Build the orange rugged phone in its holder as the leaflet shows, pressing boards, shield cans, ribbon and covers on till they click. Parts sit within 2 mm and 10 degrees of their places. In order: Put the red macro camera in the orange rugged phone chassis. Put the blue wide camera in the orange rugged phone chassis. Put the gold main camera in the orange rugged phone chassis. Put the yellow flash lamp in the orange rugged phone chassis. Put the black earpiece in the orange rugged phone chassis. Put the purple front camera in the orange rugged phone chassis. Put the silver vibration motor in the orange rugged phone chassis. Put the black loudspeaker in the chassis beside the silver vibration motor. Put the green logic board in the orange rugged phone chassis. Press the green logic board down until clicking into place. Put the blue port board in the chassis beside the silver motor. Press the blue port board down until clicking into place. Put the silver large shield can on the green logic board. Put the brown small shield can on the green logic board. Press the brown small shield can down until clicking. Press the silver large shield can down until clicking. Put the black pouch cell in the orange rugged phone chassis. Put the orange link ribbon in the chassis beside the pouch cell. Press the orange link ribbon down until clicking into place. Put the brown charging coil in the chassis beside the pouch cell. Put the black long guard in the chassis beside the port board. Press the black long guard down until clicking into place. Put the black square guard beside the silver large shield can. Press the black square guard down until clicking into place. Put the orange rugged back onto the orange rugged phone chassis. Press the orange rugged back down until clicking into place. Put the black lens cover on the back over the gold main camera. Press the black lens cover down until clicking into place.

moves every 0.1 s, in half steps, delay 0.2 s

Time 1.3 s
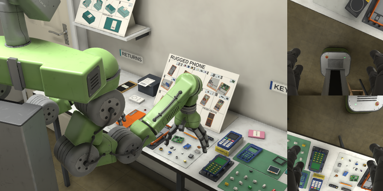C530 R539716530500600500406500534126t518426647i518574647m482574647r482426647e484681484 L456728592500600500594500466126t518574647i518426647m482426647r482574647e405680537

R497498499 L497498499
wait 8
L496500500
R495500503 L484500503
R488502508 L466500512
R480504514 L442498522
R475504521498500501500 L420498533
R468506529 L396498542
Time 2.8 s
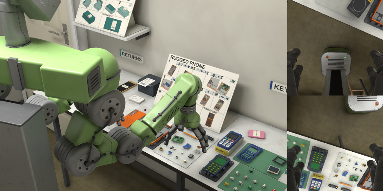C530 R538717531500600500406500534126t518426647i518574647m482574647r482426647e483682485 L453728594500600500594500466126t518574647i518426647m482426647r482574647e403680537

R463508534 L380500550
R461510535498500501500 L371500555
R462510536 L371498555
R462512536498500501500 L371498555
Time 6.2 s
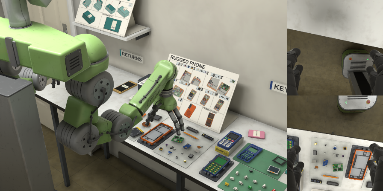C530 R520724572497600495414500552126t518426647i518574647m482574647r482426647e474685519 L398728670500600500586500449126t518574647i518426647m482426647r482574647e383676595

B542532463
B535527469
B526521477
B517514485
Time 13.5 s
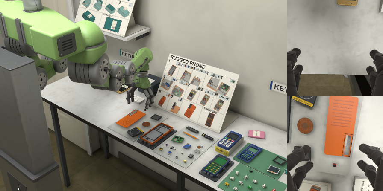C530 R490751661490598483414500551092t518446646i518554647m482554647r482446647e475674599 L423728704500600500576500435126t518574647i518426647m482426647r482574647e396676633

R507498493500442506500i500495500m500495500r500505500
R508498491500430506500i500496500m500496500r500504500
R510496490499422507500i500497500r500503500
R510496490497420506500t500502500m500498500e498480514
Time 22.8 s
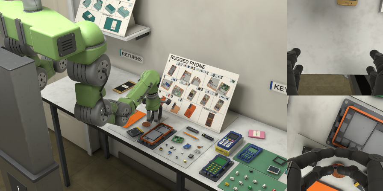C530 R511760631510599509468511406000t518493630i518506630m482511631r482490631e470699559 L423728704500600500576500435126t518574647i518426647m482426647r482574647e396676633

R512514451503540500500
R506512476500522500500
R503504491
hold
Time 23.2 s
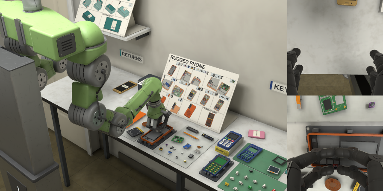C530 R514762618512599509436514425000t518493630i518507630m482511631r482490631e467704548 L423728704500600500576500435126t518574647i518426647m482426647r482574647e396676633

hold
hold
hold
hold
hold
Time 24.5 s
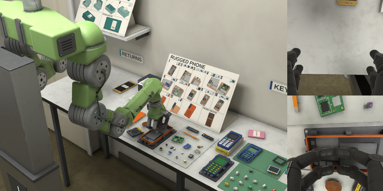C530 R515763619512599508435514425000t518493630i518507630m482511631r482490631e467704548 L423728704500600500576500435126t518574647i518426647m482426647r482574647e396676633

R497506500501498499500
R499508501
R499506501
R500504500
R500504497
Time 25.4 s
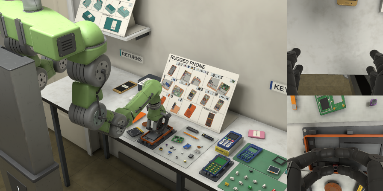C530 R514765619512599509436515425000t518493630i518507630m482511631r482490631e467705548 L423728704500600500576500435126t518574647i518426647m482426647r482574647e396676633

Rt500495501i500505501m500501500r500498500
Rm500502500r500498500
hold
Rm500501500
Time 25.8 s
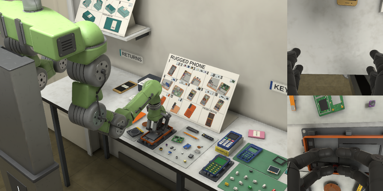C530 R514765619512599509436515425005t518489630i518510630m482511631r482489631e466705547 L423728704500600500576500435126t518574647i518426647m482426647r482574647e396676633

R499494499i500501500
R499488499
R500480497
R500476497
R500474497
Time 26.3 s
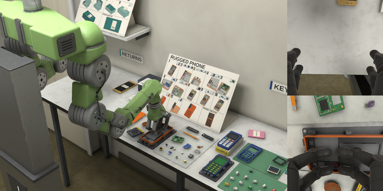C530 R514764619512599509436515425008t518488631i518512630m482512631r482488631e466704547 L423728704500600500576500435126t518574647i518426647m482426647r482574647e396676633

R499476499
R499486499
hold
hold
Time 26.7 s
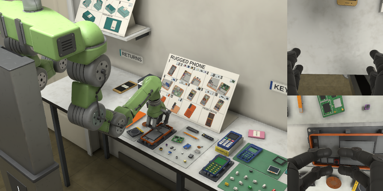C530 R514759618512599509436515425009t518488631i518512630m482512631r482488631e466703547 L423728704500600500576500435126t518574647i518426647m482426647r482574647e396676633

R500498497
hold
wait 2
R505500486499488501500t500498500i500503500m500503500r500497500
R512500473494474503500
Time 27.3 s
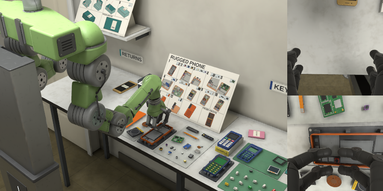C530 R514758618512599509436515425009t518488631i518512630m482512631r482488631e466703547 L423728704500600500576500435126t518574647i518426647m482426647r482574647e396676633

R518500454489456506500i500502500m500502500
R525498438486440506500
R529498428482428505500
R531498423479422502500
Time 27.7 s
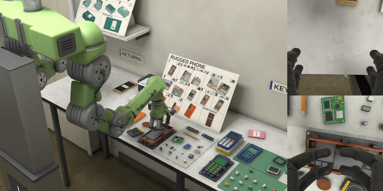C530 R517759612508600506454509412013t518486631i518515631m482515631r482485631e467702546 L423728704500600500576500435126t518574647i518426647m482426647r482574647e396676633

R531500420477420498500
R528502420479420496500
R527512424479424494500
R525522433481432494500
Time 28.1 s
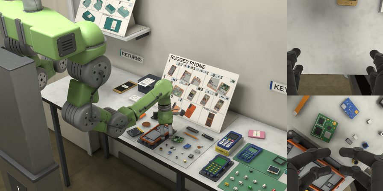C530 R524759596506600495508495400013t518486631i518515631m482515631r482485631e468699543 L423728704500600500576500435126t518574647i518426647m482426647r482574647e396676633

R519524447486448492500
R513518463491464495500
R505510480496480496500
R501502493
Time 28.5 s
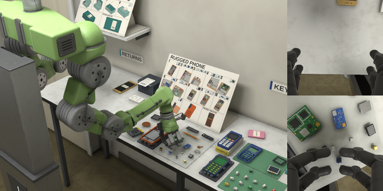C530 R529762583514598488548483414013t518486631i518515631m482515631r482485631e464699537 L423728704500600500576500435126t518574647i518426647m482426647r482574647e396676633

hold
hold
hold
R499510499
R499520499
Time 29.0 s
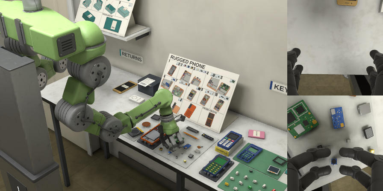C530 R529763582516598488553481417013t518486631i518515631m482515631r482485631e463700536 L423728704500600500576500435126t518574647i518426647m482426647r482574647e396676633

R499520499
R500510500t500504500i500497500m500497500r500503500
Rt500506500i500495500m500495500r500505500
R499500499i500495500m500495500r500505500
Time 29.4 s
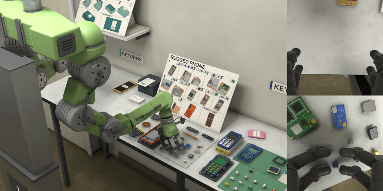C530 R529767582516598488553481417013t518486631i518515631m482515631r482485631e463700536 L423728704500600500576500435126t518574647i518426647m482426647r482574647e396676633

Rt500504500i500495500m500495500r500505500e504480504
Rt500503500i500495500m500499500r500501499
Rt500504500i500495500e503486506
Rt500500499i500499499m500497498r500504498e504488504
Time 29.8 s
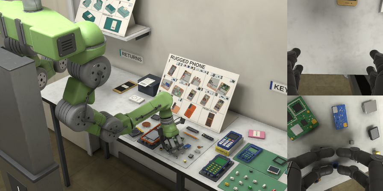C530 R529767582516598488553481417001t518492631i518509631m482511632r482488632e463700536 L423728704500600500576500435126t518574647i518426647m482426647r482574647e396676633

Rt500501498i500497497m500493497r500507497e503490506
Rt500500498i500498498m500495498r500506498e503490506
Ri500497498m500494497r500507496e504490504
Ri500499500m500495498r500506497e504490504
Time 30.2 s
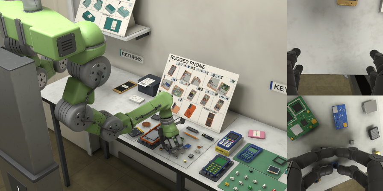C530 R529767582516598488553481417000t518493630i518507630m482511631r482488632e463699536 L423728704500600500576500435126t518574647i518426647m482426647r482574647e396676633

Re504490504
Re504490504
R499498499i500499499
R500490497
R500482500500502500500
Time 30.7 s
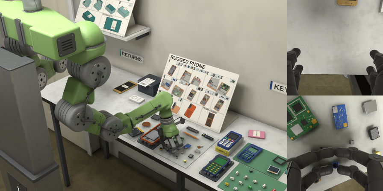C530 R529767582516598488553481417000t518493630i518507630m482511631r482488632e463699536 L423728704500600500576500435126t518574647i518426647m482426647r482574647e396676633

R498472511501512499500
R491466527504524498500m500495497
R485468546508542497500
R480476563510558495500
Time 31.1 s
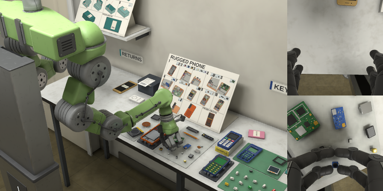C530 R529763584516598488548481414000t518493630i518507630m482511632r482488632e463698537 L423728704500600500576500435126t518574647i518426647m482426647r482574647e396676633

R476488576510570493500
R473494584510574493500
R472498586510576490500
R472498586508576488500
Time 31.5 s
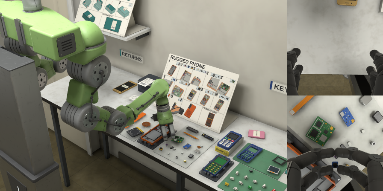C530 R524759597515598487507486401000t518493630i518507630m482511632r482488632e467698543 L423728704500600500576500435126t518574647i518426647m482426647r482574647e396676633

R472500580507572487500
R476500573505564488500
R479506554504550493500
R487510537503534494500
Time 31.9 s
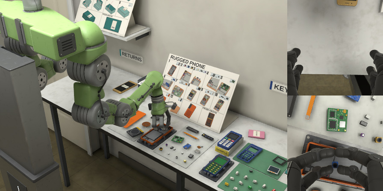C530 R519759615516597483456492411000t518493630i518507630m482511632r482488632e471697556 L423728704500600500576500435126t518574647i518426647m482426647r482574647e396676633

R493508516503518497500
hold
R500498497
R500498497500500500500
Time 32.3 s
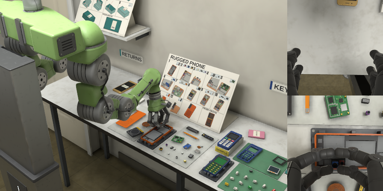C530 R516761622516597481438495422000t518493630i518507630m482511632r482488632e472696564 L423728704500600500576500435126t518574647i518426647m482426647r482574647e396676633

hold
hold
hold
hold
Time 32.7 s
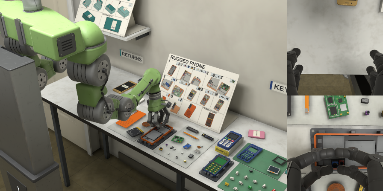C530 R516761622515597481438495422000t518493630i518507630m482511632r482488632e472696564 L423728704500600500576500435126t518574647i518426647m482426647r482574647e396676633

hold
R501504496510502507500
R501508496516502512500
R498510496513500509500
R497506497
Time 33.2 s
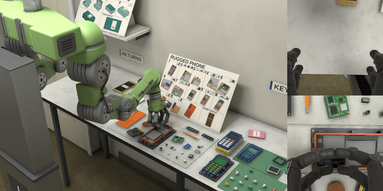C530 R516761622514598483437496422000t518493630i518507630m482511632r482488632e473697563 L423728704500600500576500435126t518574647i518426647m482426647r482574647e396676633

R497506497501500501500
R500504497
R503502497
R504500498
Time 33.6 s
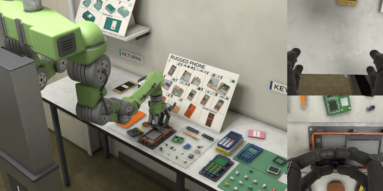C530 R516763622510599489437497422000t518493630i518507630m482511632r482488632e473698561 L423728704500600500576500435126t518574647i518426647m482426647r482574647e396676633

Rt500499500i500501500m500497498r500504497
Rt500496500i500504500m500500498r500501498
Rt500494501i500506501m500502499r500498499
hold
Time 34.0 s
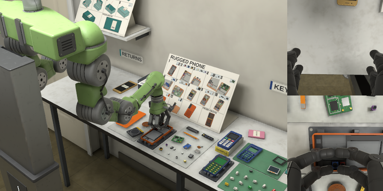C530 R516763622509599489437497422000t518493630i518507630m482511631r482489632e473698561 L423728704500600500576500435126t518574647i518426647m482426647r482574647e396676633

Rm500502500
hold
R500494497i500501500
R500488497
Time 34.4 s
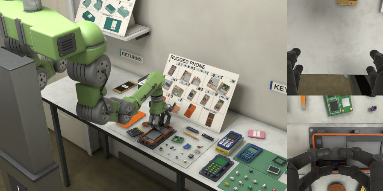C530 R517763622509599489437497422009t518487631i518512630m482513630r482487631e473698561 L423728704500600500576500435126t518574647i518426647m482426647r482574647e396676633

R500480497
R500476497
R499474499
R500476497
